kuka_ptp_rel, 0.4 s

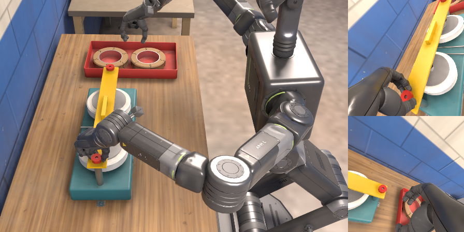R joints 125 59 -98 115 76 -87 71, 483 -273 1072, 0 0 -100, 96 -29 1, 50, tips 14 14 124, 23 79 125, 6 79 125, -10 41 66, -22 39 60. L joints 110 52 -103 91 101 -53 -2, 569 220 978, 0 1 -100, -77 64 0, 18, tips 22 -31 124, 24 -62 125, 6 -65 125, -10 -43 56, -22 -42 51. Torso joints 244. Base. Camera 396 987 1851, -4 -73 -68, -100 2 4

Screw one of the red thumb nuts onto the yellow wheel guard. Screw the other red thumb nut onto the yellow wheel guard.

R: PTP_REL {A1 -0.07, A2 -0.07, A3 -0.04, A4 -0.09, A5 -0.03, A6 0.06, A7 -0.01}
R: GRIP(50.6)
L: PTP_REL {A1 -0.84, A2 -0.20, A3 0.95, A4 -1.10, A5 1.74, A6 -0.68, A7 -3.51}
L: GRIP(1.7)
L: SET_index({index_x 0.0, index_y -1.5, index_z 1.2})
L: SET_middle({middle_x 0.4, middle_y 1.0, middle_z -0.5})
